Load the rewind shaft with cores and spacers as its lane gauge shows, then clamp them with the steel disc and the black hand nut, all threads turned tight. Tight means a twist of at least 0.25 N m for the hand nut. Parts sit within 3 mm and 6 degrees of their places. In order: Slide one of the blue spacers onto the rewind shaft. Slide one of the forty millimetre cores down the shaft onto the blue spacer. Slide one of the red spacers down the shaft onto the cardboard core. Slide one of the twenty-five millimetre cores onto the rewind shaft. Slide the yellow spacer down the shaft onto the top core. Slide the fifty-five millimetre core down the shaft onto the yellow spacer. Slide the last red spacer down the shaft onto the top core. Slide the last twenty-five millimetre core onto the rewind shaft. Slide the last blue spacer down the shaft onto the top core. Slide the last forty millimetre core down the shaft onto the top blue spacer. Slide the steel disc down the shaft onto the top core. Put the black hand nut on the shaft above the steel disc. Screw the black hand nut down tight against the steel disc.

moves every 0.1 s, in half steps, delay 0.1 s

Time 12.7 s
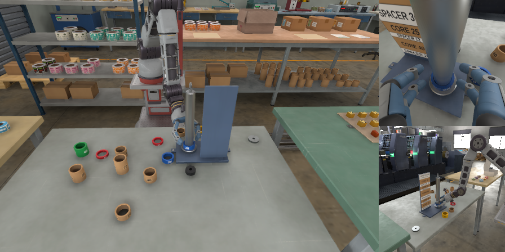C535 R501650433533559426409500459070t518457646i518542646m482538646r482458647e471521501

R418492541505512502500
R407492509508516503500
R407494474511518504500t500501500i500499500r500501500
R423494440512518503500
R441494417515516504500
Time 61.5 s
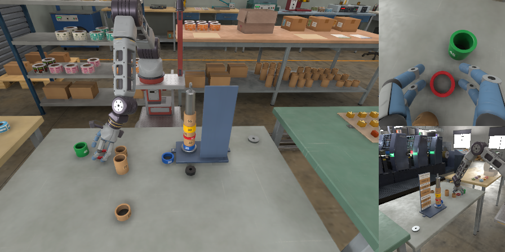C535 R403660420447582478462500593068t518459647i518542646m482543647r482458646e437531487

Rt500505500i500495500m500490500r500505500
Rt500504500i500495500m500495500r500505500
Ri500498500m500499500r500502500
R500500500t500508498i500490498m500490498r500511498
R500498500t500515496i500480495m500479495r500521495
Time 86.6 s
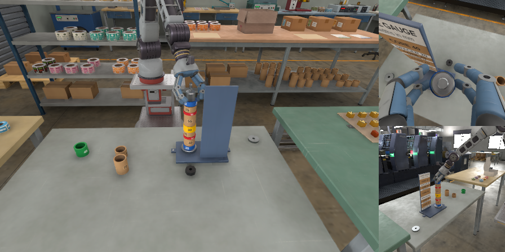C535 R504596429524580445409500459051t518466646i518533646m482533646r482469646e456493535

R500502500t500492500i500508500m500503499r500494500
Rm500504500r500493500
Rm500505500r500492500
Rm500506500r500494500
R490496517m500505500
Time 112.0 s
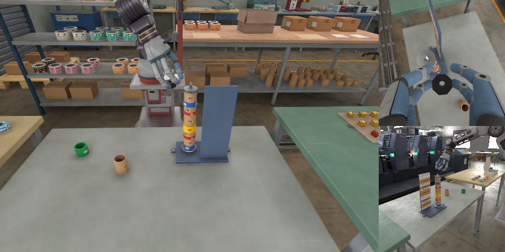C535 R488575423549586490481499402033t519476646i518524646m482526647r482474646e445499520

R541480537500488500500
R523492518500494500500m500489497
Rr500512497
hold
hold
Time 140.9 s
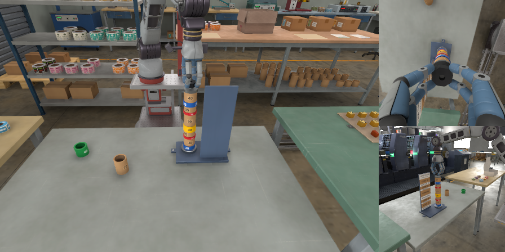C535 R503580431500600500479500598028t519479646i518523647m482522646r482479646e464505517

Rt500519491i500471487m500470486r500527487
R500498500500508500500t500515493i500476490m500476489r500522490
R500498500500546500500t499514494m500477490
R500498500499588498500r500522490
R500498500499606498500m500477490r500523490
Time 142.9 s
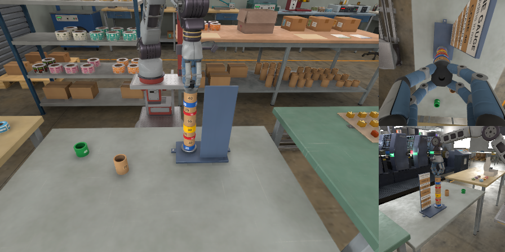C535 R502580432500600501508501400020t519483645i518518645m482517645r482483645e464505517

R502498499500610500500i500475489r500526488
R502498499499612498500
R502498499497612499500
R502498499498612501500t499513495i500481493m500479491r500520492
R502498499500612500500t500505499i500493498m500493498r500507498
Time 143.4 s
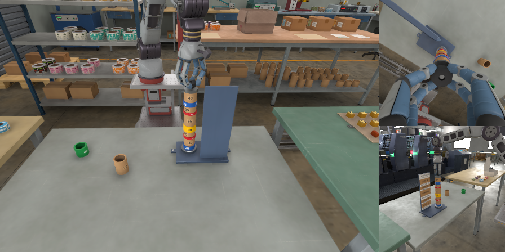C535 R502580432500600500418500443020t519483645i518518645m482517645r482483645e464505517

R501498497499610498500t500499500i500499500m500499500r500499500
R501498497497610499500i500500499m500500499
R502500499498612501500t500499499i500500499m500500499
R502500499500612500500i500500499m500499499r500500499
R500500500500604500500t500497500i500502500m500501500r500497500
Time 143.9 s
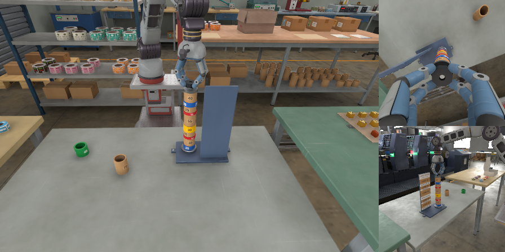C535 R503580432500600500409500542024t519481645i518520646m482520646r482481645e464505517

R500500500500564500500t500493501i500507500m500506500r500491501
R500500500500522500500t499489501i500513501m500512500r500486501
R500500500500504500500t499491501i500513501m500510501r500489501
Ri500506501r500495501
R500500500500492500500i500501500
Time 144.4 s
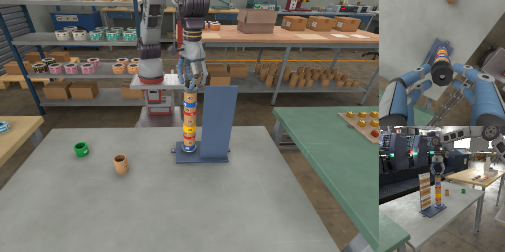C535 R503580431500600500441500580042t519472646i518529646m482528646r482471646e464505517

R500500500500454500500
R500500500500412500500i500499500
R500500500500392500500
R500500500501390502500
R500500500501390502500
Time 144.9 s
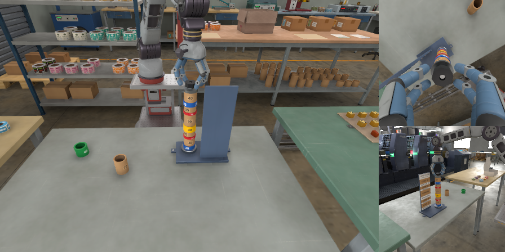C535 R503580431500600500412500547048t518469646i518533646m482532647r482468647e464505517

R500500500500388500500
R500500500500388500500
R500500500501390502500
R500500500503390501500
R500500500502388499500
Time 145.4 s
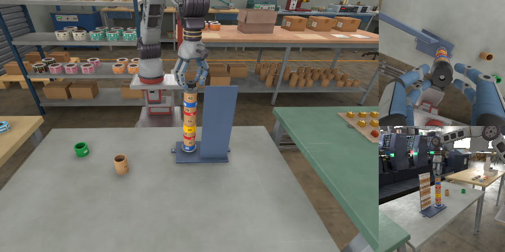C535 R503580431500600500421500439048t518469646i518532646m482532647r482468647e465505517

R499500498500388500500
R500500500500390500500
R500500500500390500500
R500500500500390500500
R500500500501388502500
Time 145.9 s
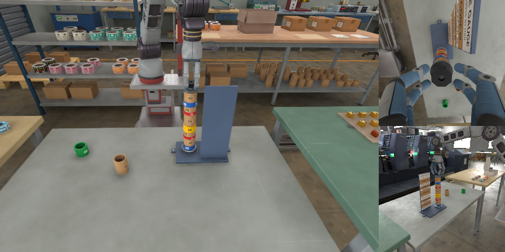C535 R503580431500600500513500401048t518469646i518532646m482532647r482468647e464505517

R500500500501388502500
R500500500500390500500
R500500500500390500500
R500500500501388502500
R500500500501388502500
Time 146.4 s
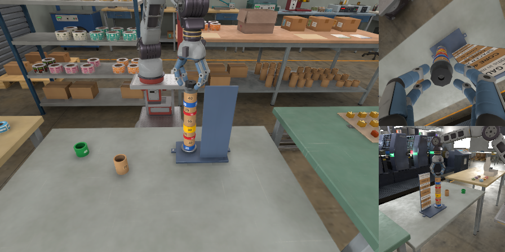C535 R503580431500600500588500452048t518469646i518532646m482532647r482468647e464505517

R500500500501390502500
R500500500500390500500
R500500500500390500500
R500500500501390502500t500501500i500498500m500498500r500502500
R500500500501388502500t500505500i500495500m500495500r500506500
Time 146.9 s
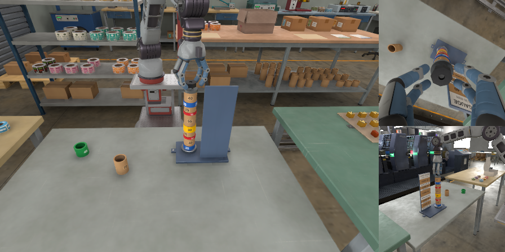C535 R503580431500600500585500552048t518469646i518532646m482532647r482468647e464505517

R500500500500388500500t500508500i500492500m500491500r500509500
R500500500500390500500t500510500i500490500m500489500r500511500
R500500500501398502500t500504500i500494500m500495500r500506500
R500500500501436502500t500504500i500495500m500495500r500505500
R500500500500476500500t500501500i500499499m500498499r500502499
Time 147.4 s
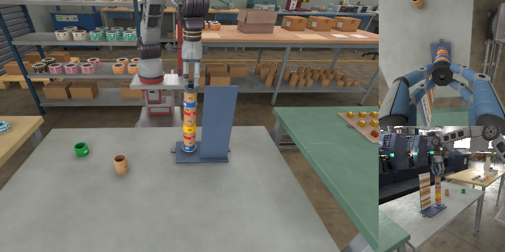C535 R503580431500600500499500600030t518478646i518524647m482523647r482478647e464505517

Rt500511496i500484494m500483494r500517493
Rt500520492i500471487m500471487r500529486
Rt500525488i500464482m500464481r500535481
Rt500517493i500473489m500473488r500526488
Rt499514494i500478491m500478490r500522490
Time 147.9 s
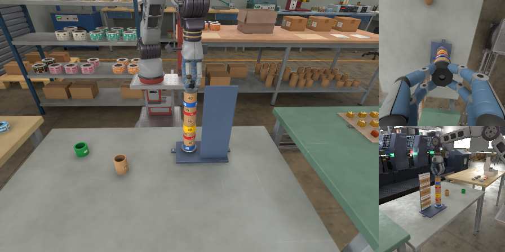C535 R503581431500600500479500598020t519483645i518519645m482517645r482483645e464505517

Rt499512495i500480492m500480491r500520491
R500498500500524500500t499516493i500474488m500474488r500526488
R500498500500564500500t499517492i500472487m500473487r500528487
R500498500500592500500m500472486r500528486
R500498500499602498500t499518492
R500498500499602498500
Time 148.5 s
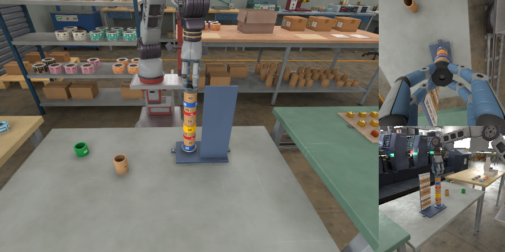C535 R503581431500600500520500598020t519483645i518519645m482518645r482483645e464505517

R500498500500602500500
R500498500500602500500
R500498500500602500500
R502498499499604498500
R503498501497604499500
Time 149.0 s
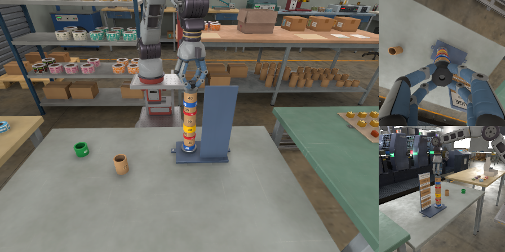C535 R502581431500600500588500548020t519483645i518519645m482517645r482483645e464505516

R503498501498602501500t499521490i501469484m501469484r501532483
R502498499500602500500t499524488i501465481m501466481r501536480
R502498499499602498500t499526486i501462478m501462477r501539476
R502498499499602498500
R502498499499602498500i501463479m501463478r501538478
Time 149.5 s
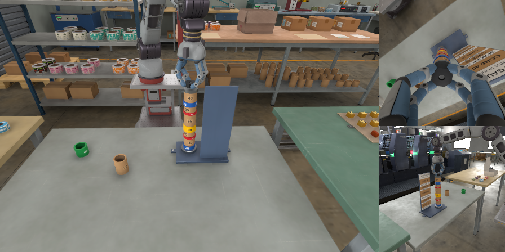C535 R502581431500600500585500447019t519483645i518518645m482517645r482483645e464505517

R502498499498604501500i501463479m501464478r501538478
R502498499498604501500
R502500499499602498500
R502502499499602498500
R502504499500602500500
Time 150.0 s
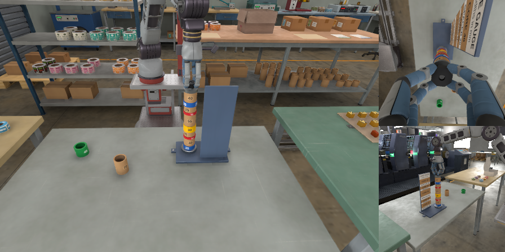C535 R502581432500600500514500401019t519483645i518518645m482517645r482483645e464505517

R504506498498602501500
R504506498498602501500i501463479m501463478r501538477
R502508499499596498500
R501510497499586498500i501463478m501463477r501538477
R501510497500572500500
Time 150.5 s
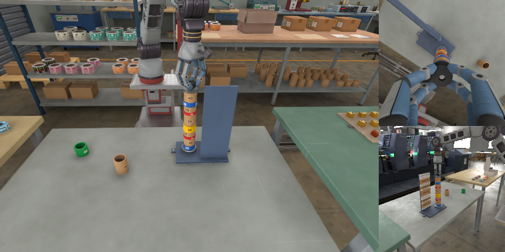C535 R502581432500600500422500438019t519483645i518518645m482517645r482483645e464505517

R501510497500560500500
R501510497500550500500
R501510497500542500500
R501510497500536500500
R501510497499532498500
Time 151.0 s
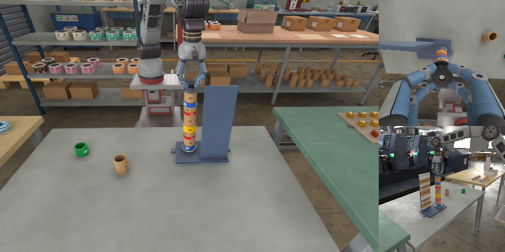C535 R503581432500600500401500488019t519483645i518518645m482517645r482483645e464505517

R501510497500522500500
R501510497500510500500i501462478m501462477r501538478
Ri501463478m501462477r501538478
Ri501463478m501462477r501538478
Ri501463478m501462477r501538478
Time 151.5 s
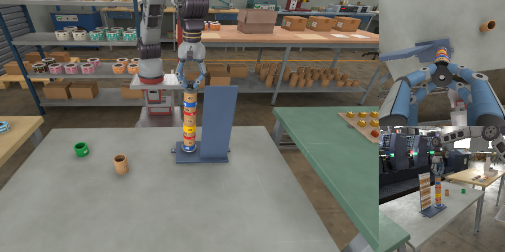C535 R503581432500600500400500505019t519484644i518518645m482517645r482484645e464505517

R501510497500506500500i501463478m501462477r501538478
R501510497500514500500i501463478m501462477r501538478
R501510497498518501500i501463478m501462477r501538478
R501510497498520501500i501463478m501462477r501537478
R501510497500522500500i502463478m501462477r502537478
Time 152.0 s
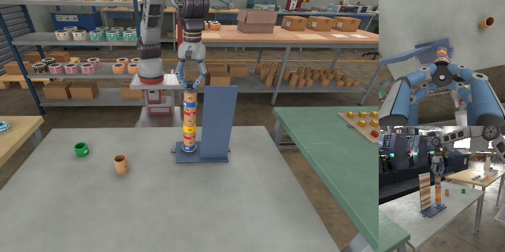C535 R503581432500600500401500513018t519484644i518518645m482517645r482484645e464505517

R501510497500524500500i502463478m502462477r502537478
R499510498500520500500i502463478m502462477r502537478
R499510498500516500500i502463478m502462477r502537478
R501510497500512500500i502463478m502462477r502537478
R501510497500512500500i502463478m502462477r502537478
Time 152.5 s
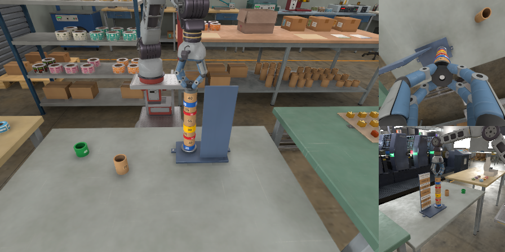C535 R503581432500600500404500526018t519484644i518518645m482517645r482484645e464505517

R501510497500512500500i502463479m502462477r502537479
R499510498500512500500i502463479m502462477r502537479
R499510498500512500500i502463478m502462476r502537478
R499510498500512500500i502463478m502462477r502537478
R501510497500512500500i502463479m502462477r502537479
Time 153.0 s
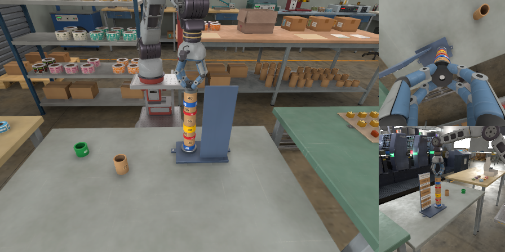C535 R503581432500600500406500533018t519484644i518518645m482517645r482484645e464505517

R501510497500512500500i502463479m502462477r502537479
R499510498500512500500i502463478m502462476r502537478
R499510498500512500500i502463478m502462476r502537478
R499510498500512500500i502463478m502462476r502537478
R501510497500512500500i502463479m502462477r502537479
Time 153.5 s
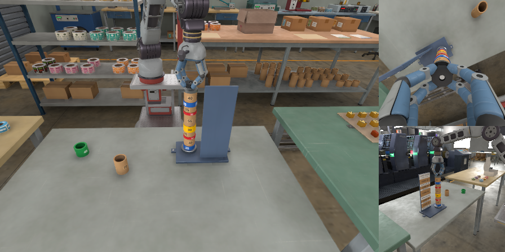C535 R503581432500600500407500538018t519484644i518518645m482517645r482484645e464505517

R501510497500514500500i502463479m502462477r502537479
R499510498500514500500i502463478m502462476r502537478
R499510498500512500500i502463478m502462476r502537478
R499510498500512500500i502463478m502462476r502537478
R499510498500514500500i502463478m502462476r502537478
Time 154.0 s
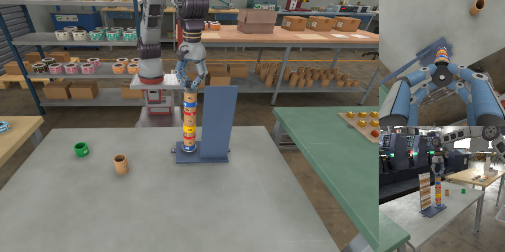C535 R503581432500600500410500543018t519484644i518518645m482517645r482484645e464505517

R500500500500498500500i502463478m502462476r502537478
Ri502463478m502462476r502537478
Rt498525487i502463478m502462476r502537478
Ri502463478m502462476r502537478
Ri502463479m502462477r502537479
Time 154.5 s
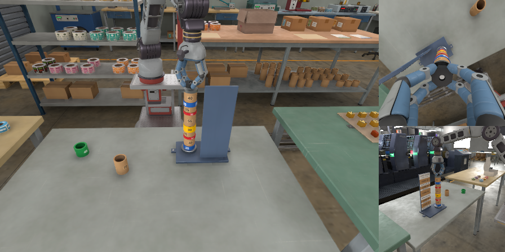C535 R503581432500600500409500542019t519483645i518518645m482517645r482484645e464505517

Rt499518492i502472487m502472486r502527487
Rt500506498i501491497m501491497r501509497
Rt500499500i500500501m500500501r500500501
Ri500501500m500501500r500499500
hold
Rt500500499i500500499m500500499r500500499
R500502500500502500500t500497500i500502500m500502500r500498500
Rt499491500i500508500m500509500r500491500
R500496500t499485502i500514501m500515501r500484501
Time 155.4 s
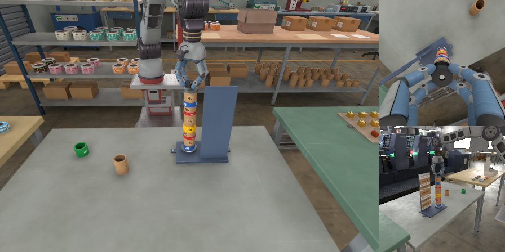C535 R503581432500600500410500543024t519481645i518520645m482519646r482481645e464505517

R500472500
R498446505t500498501i500502501m500503501r500497501
R489434529t500500501i500501500m500501500r500499500
R478434554t500497500i500504500m500504500r500497500
R469442573t500492500i500508500m500508500r500492500
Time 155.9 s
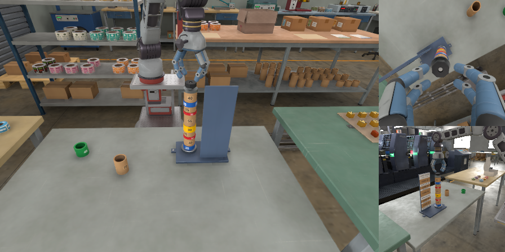C535 R502573433500600500410500543048t518468647i518532647m482532647r482468647e463502520

R467458578t500490500i500510500m500510500r500490500
R472468570t500493500r500492500
R480478553
R488488527
hold
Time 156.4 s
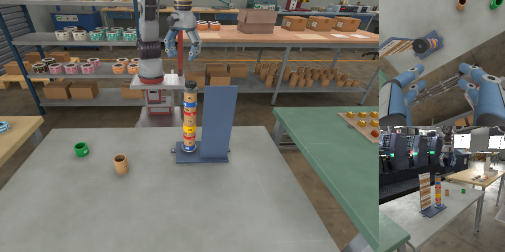C535 R494561451501600500410501543068t518458647i518542646m482542647r482458647e455491538

R500502500
hold
hold
hold
hold
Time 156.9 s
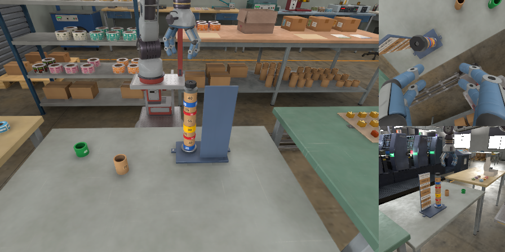C535 R493560454500600500410500543069t518457647i518542646m482542647r482457647e455491539

hold
hold
hold
hold
hold
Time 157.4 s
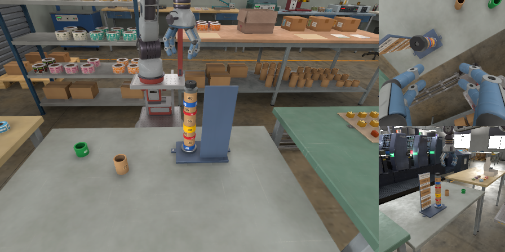C535 R493560454500600500410500543069t518457647i518542646m482542647r482457647e455491539

done
